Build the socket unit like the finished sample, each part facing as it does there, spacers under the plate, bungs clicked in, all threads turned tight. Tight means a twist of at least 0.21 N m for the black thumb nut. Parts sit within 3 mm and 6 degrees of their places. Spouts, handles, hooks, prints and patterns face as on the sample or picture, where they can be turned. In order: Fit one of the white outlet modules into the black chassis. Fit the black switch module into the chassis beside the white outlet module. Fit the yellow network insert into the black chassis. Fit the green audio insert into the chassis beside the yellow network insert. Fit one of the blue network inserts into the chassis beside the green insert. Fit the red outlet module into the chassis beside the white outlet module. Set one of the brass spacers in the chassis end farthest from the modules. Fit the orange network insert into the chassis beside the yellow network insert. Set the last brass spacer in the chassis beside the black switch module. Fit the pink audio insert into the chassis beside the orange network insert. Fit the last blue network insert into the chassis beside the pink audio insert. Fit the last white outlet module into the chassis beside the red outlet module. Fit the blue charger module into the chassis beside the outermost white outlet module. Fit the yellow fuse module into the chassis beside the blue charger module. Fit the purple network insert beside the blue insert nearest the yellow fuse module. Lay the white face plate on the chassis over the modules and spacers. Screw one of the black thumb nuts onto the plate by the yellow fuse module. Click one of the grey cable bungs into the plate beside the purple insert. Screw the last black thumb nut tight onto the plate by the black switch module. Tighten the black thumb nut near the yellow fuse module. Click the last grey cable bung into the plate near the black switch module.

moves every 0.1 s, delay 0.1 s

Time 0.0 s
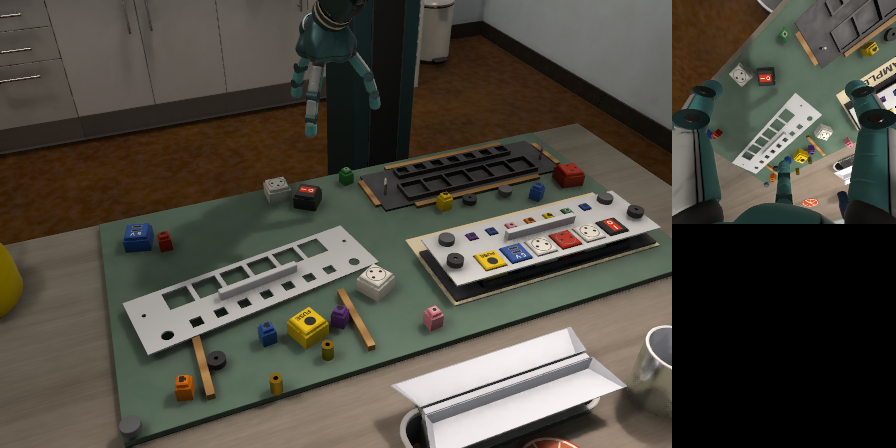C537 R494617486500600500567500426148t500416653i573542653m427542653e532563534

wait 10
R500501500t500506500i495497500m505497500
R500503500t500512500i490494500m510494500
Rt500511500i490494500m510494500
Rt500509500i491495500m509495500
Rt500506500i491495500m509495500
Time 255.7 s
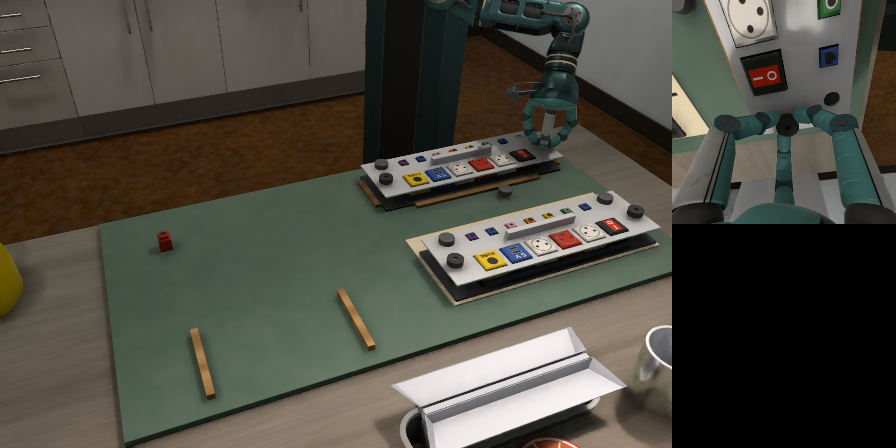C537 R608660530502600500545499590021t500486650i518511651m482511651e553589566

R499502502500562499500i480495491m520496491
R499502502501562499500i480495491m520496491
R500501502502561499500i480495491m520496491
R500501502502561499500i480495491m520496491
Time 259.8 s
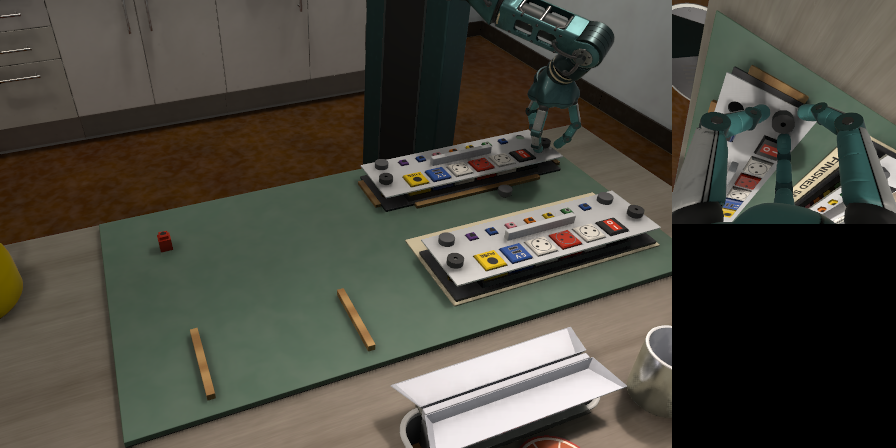C537 R609660530503600498545497411039t500472652i524514653m476514653e563577548

R500500501498439501500m499500500
R501500501498439502500
R501500501499439502500
R500500501499439502500
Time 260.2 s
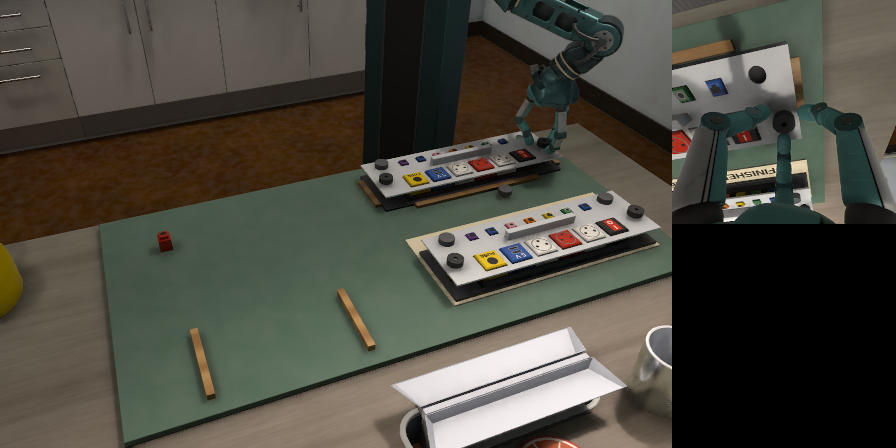C537 R609660531503600499599497486039t500472652i524514653m476514653e570574555

R499500500499440502500
R499500500499439501500
R500500500499439501500
R499500501499439501500
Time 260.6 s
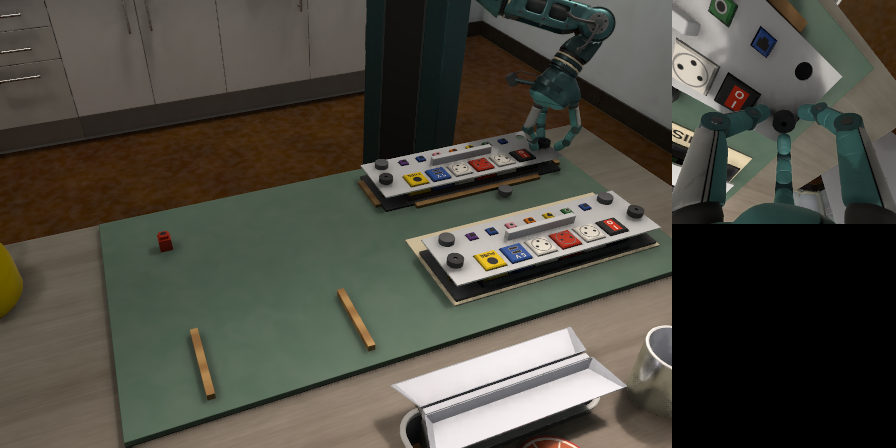C537 R609660531502600500582498557039t500472652i524514653m476514653e564581562

R499500501499440501500
R499500500499439501500
R499500500500439500500
R499501500500439500500
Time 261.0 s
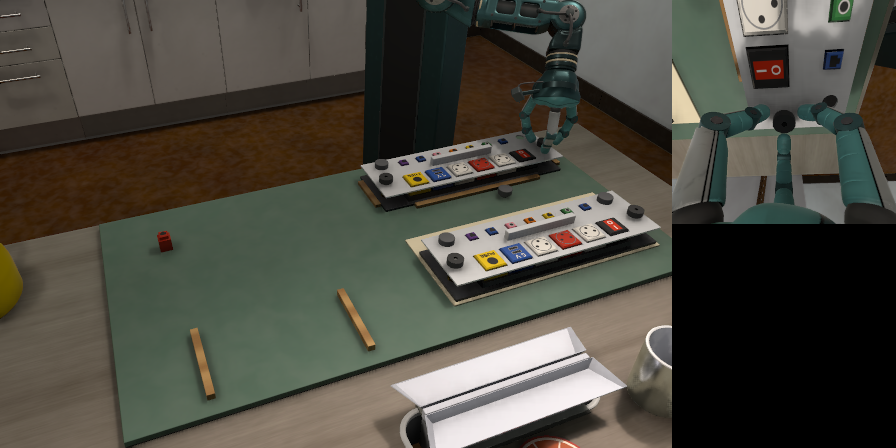C537 R609660531500600500510500599039t500472652i524514653m476514653e549591568

R499501500500442500500
R499500499500447500500
R500499499500455499500
R500500499500472499500
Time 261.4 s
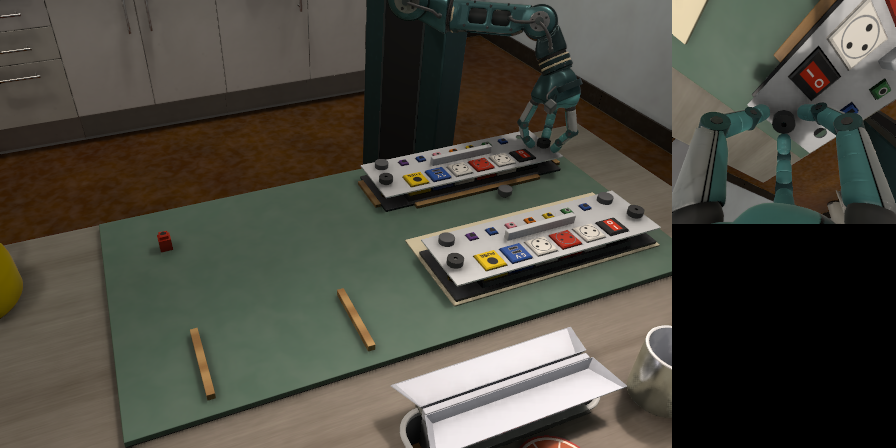C537 R609660531499600500435499576039t500472652i524514653m476514653e538595569

hold
hold
R500500500
Rt500503500i496498500m503498500
Rt500509500i491495500m508495500
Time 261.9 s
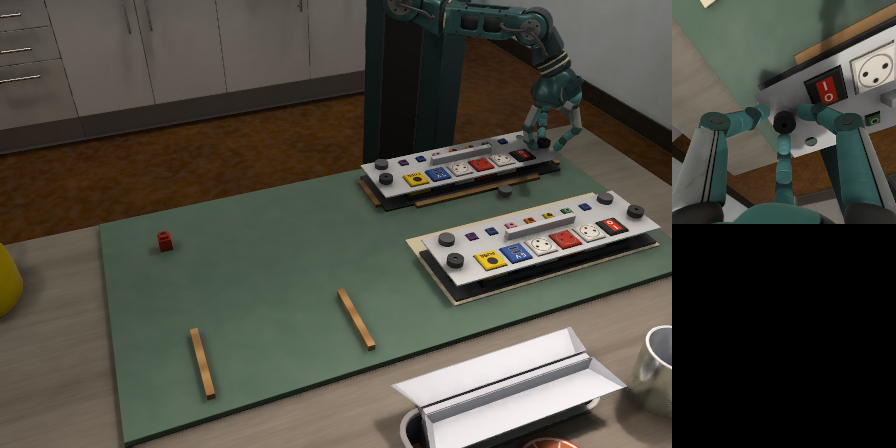C537 R609660531500600500418500557039t500472652i524514653m476514653e535595569

Rt500502500i498499499m502499499
Rt500506498i492496497m508496497
Rt500503500i497498500m503498500
hold
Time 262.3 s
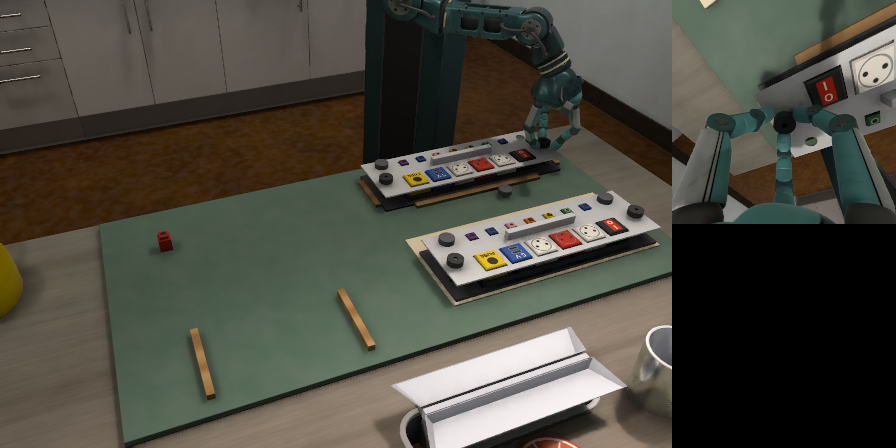C537 R609660530500600500418500558027t500477652i518511652m481511652e536595569

Rt500499500i500500501m499500500
Rt500504498i493496496m507496497
Rt500509495i486492491m513492492
Rt500513494i483490490m517490491
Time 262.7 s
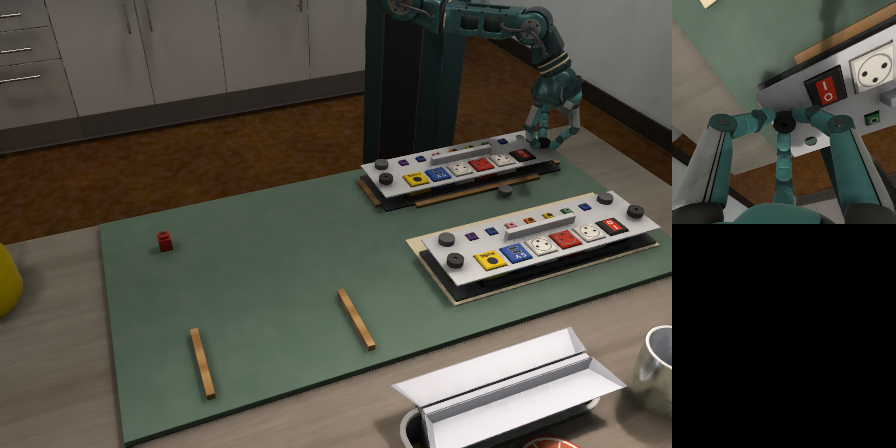C537 R609659531500600500418500558024t500479652i517510653m482510652e536595569

R500500500
Rt500511495
R500500500500504500500
R500500500500521500500
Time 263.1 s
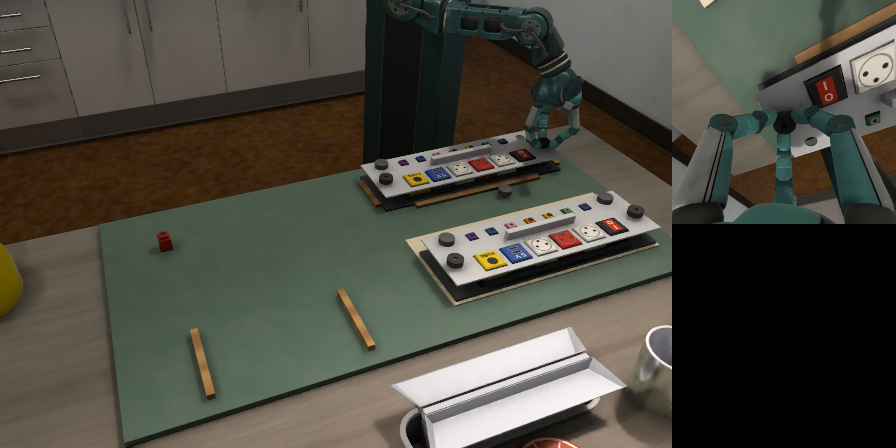C537 R609660531500600500419500558021t500481651i516509652m483510651e536595569

R499500500500538500500
R500500501500550500500
R500500501500556500500
R500500500500560500500
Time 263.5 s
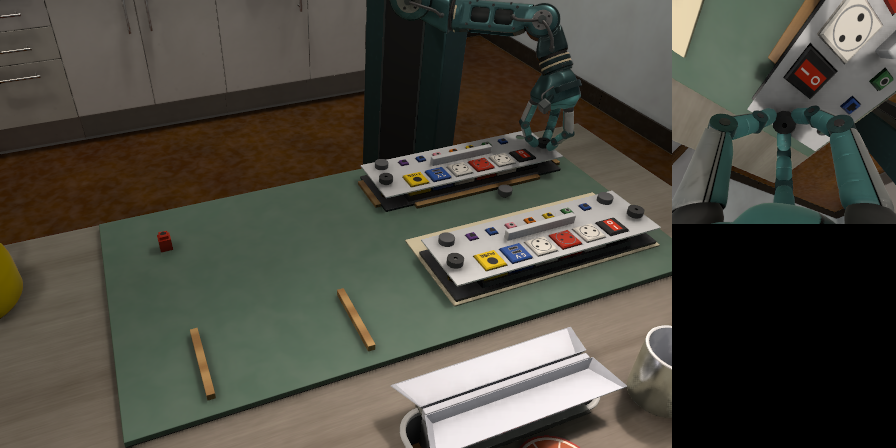C537 R609660531500600501460499592021t500481651i516509652m484509651e539594569

R500500500500562500500
R500500501500562500500
R501500501500561500500
R501500500500561500500
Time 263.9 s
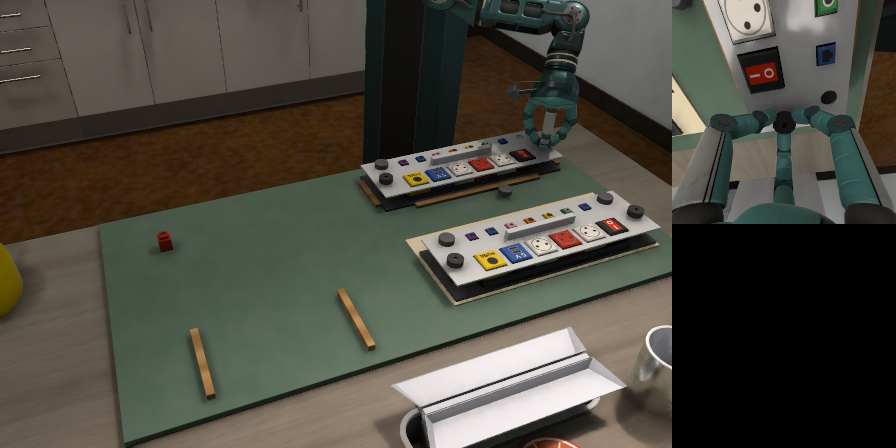C537 R609660531501600500543499590021t500481651i516509652m484510651e553589567

R501500500501561500500
R501500500501561499500
R501500500501562499500
R501499500501562499500
